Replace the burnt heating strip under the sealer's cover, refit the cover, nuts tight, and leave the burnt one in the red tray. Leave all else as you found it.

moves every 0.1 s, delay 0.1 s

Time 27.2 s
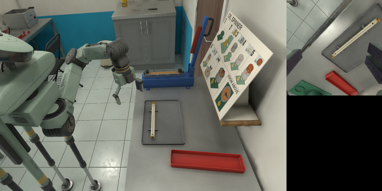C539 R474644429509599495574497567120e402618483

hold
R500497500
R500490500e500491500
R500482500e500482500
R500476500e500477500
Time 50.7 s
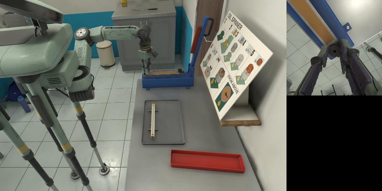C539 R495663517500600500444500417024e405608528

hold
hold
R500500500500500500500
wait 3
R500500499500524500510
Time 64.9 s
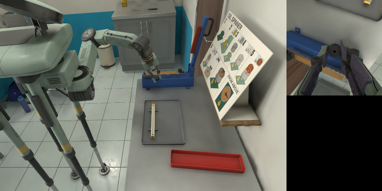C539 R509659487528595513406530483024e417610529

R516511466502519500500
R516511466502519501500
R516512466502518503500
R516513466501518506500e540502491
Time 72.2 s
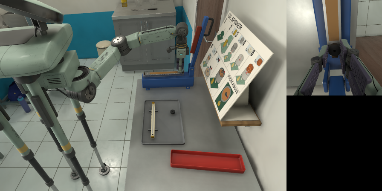C539 R547663515500600500502500600023e459620518

R500500500500448500500e499494499
R500500500500448500500
R500500501500448500500
R500500501500448500500e499494499
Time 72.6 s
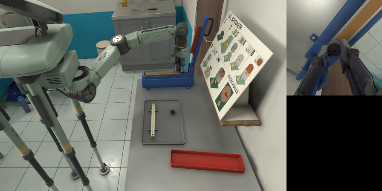C539 R547663515500600500425500566023e458618518

R500500500500447500500
R500500500500447500500e499493498
R499500500500448500500
R499500500500448500500e499494499
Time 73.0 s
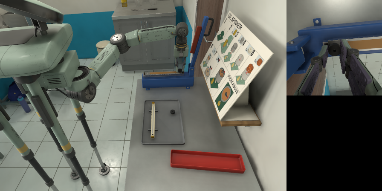C539 R547663515500600500400500504023e458616517

R499500500500448500500
R499500500500447500500e499491498
R499500500500448500500
R500500500500448500500
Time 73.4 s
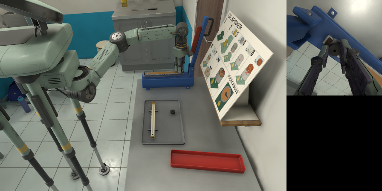C539 R547663515500600500426500433023e457613517

R500500499500471500510e499495498
R500500499500515500509
R500500500500545500500
R500500500500556500500e501507502
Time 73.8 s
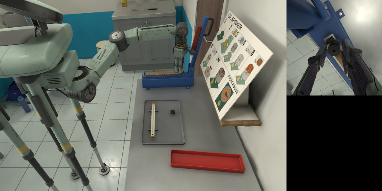C539 R547663515500600500436500423032e457611516

R500500500500557500500
R500500500500556500500e500506502
R500500500500555500500
R500500500500557500500e501505501
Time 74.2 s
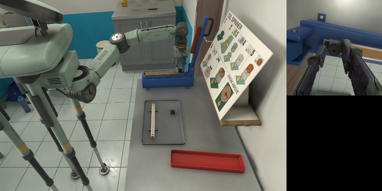C539 R547663515500600500400500495032e458615517

R500500500500557500500
R500500500500556500500e501505501
R500501500500556500500
R500500500500556500500e501504501
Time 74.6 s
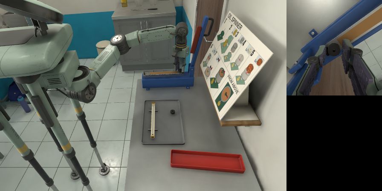C539 R547663515500600500438500579032e458618518

R500500500501556500500
R500500500500556500500
R500501499500556500500e502503500
R500500500500557500500
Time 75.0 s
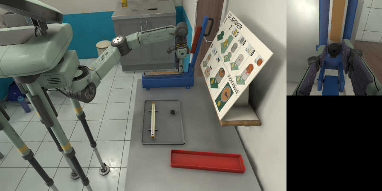C539 R547663515500600500505500600032e459620519

R500499500500557500500
R500500500500557500500e500505501
R500501500500555500500
R500500500500556500500e500501500
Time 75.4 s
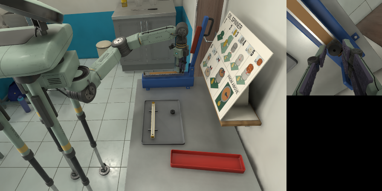C539 R547663515500600500578500563032e459622519

R500500500500557500500
R500500500501557500500
R500500500500555500500e500502500
R500500500500556500500
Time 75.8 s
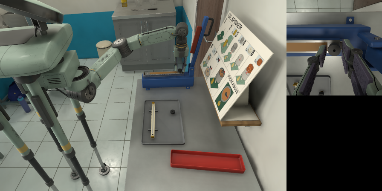C539 R547663515500600500599500484032e459623519

R500500501500556500500e501502500
R500501500500556500500
R500500500500532500489
R500500500500487500500e499497500
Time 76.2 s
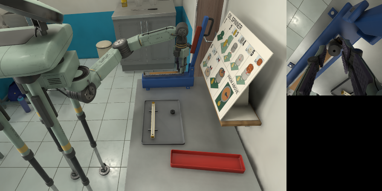C539 R547663515500600500558500419032e460625519

R500500500500455500500
R500499500500444500500e498497500
R500499499500444500500
R500499499500445500500e498497500
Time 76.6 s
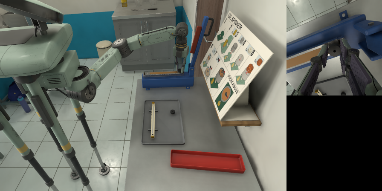C539 R547663515500600500595500468024e459624519

R501499500500444500496
R501499500500443500500e498495499
R501499500500443500500
R501499500500444500500e498495499
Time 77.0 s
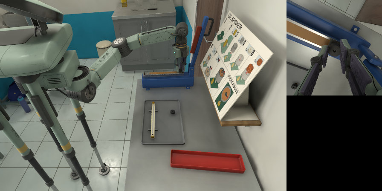C539 R547663515500600500582500557024e459622519

R501499500500443500500
R501499500500443500500e498495499
R501499500500443500500
R501499500501443500500e499493498
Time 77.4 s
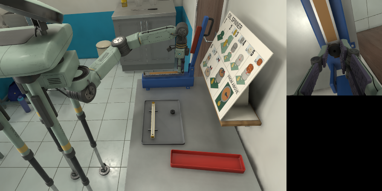C539 R547663515500600500513500599024e459620518

R501499500501444500500
R500499501500444500500e498494499
R500499501500443500500
R500499501500444500500e498494499
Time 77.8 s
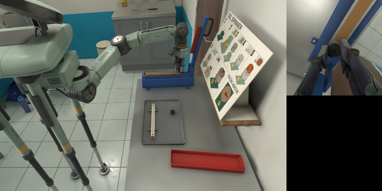C539 R547663515500600500444500583024e458619518

R500499500501443500500
R500499500501443500500e497494499
R500499500500444500500e498492498
R500499500500443500500
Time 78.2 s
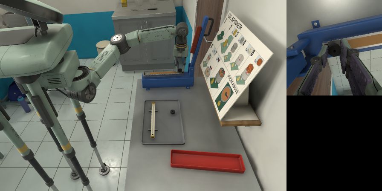C539 R547663515500600500400500504024e458615517

R499499500500443500500e499492498
R499499500500443500500
R499499500500443500500e499492498
R499499500500444500500
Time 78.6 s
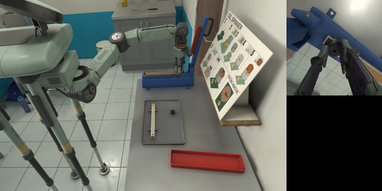C539 R547663515500600500424500435024e457613517

R499499500500457500500
R499499500500478500500
hold
hold
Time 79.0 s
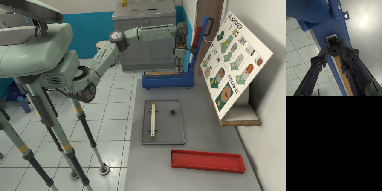C539 R547663515500600501463501407024e457611516

R499500499499523500510e500500500
R499500499499546500509
R500500500500555500500
R500500500500556501500e501508502
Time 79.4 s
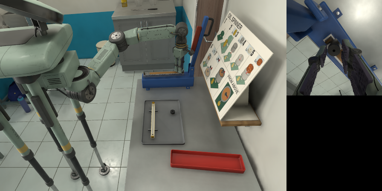C539 R547663515501600500428500431033e457612517

R500500500500556501500
R500500500500557500500e503504501
R501501500500557500500
R500500500500556500500
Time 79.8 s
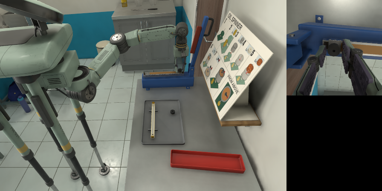C539 R547663515500600500402500518033e458616518

R500500500500555500500e501505501
R500500500500557500500
R500499500500556500500e501504501
R500500500500556500500
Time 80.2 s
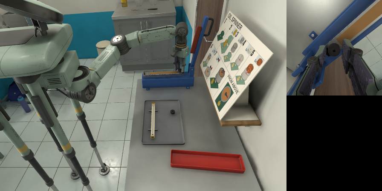C539 R547663515500600500447500585033e458618518

R500501500500556500500e501504501
R500501500500557500500
R500500500500556500500e501503500
R500500500500557500500
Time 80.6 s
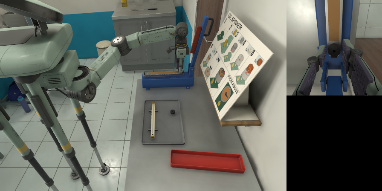C539 R547663515500600500515500599033e458620519

R500500500500557500500
R500500500500557500500e502502500
R500500500501556500500
R500499500501556500500
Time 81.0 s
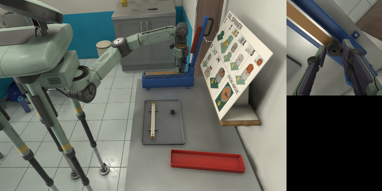C539 R547663515500600500584500555033e459622519

R500500500500557500500e502502500
R500501500500555500500
R500500500500556500500
R500500500500557500500e501501500
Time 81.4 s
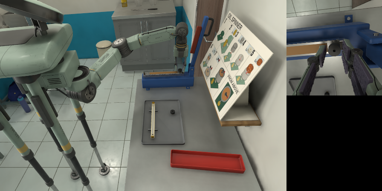C539 R547663515500600500597500474033e459623519

R500500500500556500500
R499500500500548500488
R500501500500511500500e501500500
R501500500500469500500
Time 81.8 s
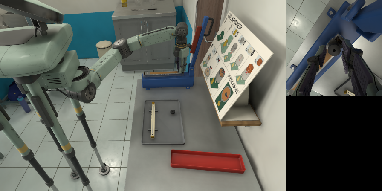C539 R547663515500600500557500418032e460625519

R500499500500448500500e498497500
R500499500500443500500
R500499500500444500500e498497500
R500499500500443500500
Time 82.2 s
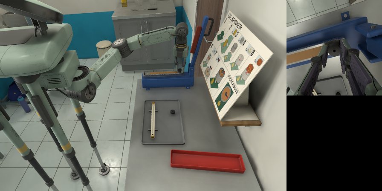C539 R547663515500600500597500477024e459624519

R500499500500443500500e499495499
R500499500500443500500
R500499500500445500500e499494499
R500499500500444500500
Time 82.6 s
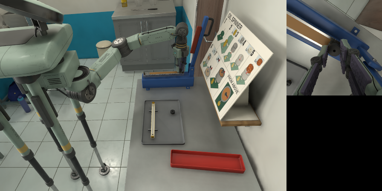C539 R547663515500600500582500557024e459622519

R500499500500443500500
R500499500500442500500e499494499
R499499500500444500500
R499499500500444500500
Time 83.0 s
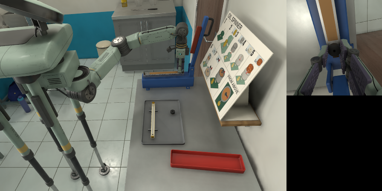C539 R547663515500600500512500599024e459621518

R499499500500445500500e499496500
R499499500500444500500e498492499
R499499500500444501500
R499499500500444501500e499495498
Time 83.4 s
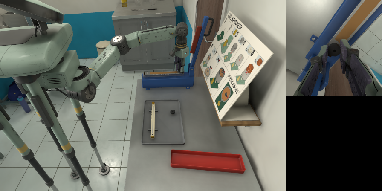C539 R547663515501600500435500576024e458618518

R499499500500444500500
R499499499500443500500e499492498
R500499499500443500500
R500499499500444500500e499492498
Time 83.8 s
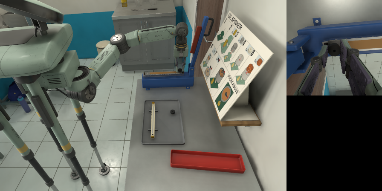C539 R547663515500600500400500503024e458616518

R500499499500444500500
R500499500500444500500e499491497
R500499500500443500500
R500499500500448500500
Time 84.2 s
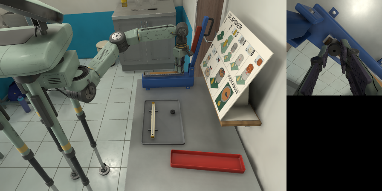C539 R547663515500600500431500428024e457613517

R500499499500467500500
R500499500500488500500
hold
hold
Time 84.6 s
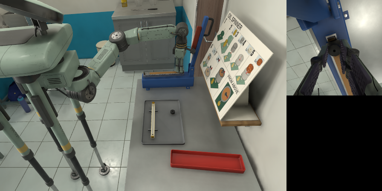C539 R547663515500600501464501407024e457612516

R500499500499523500510e500500500
R500499500499546500509
R500500499500556500500e501506502
R500501500500555500500
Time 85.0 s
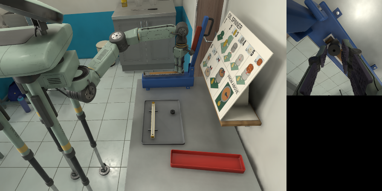C539 R547663515500600500421500439033e457613517

R500501500500555500500e501507502
R500500500500557500500
R500500500500556500500e501505501
R500500500500556500500
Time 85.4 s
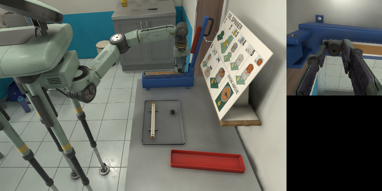C539 R547663515500600500401500516033e458616518

R500501500500557500500e502505501
R500501500500557500500
R500500500500556500500e502504501
R500500500500555500500
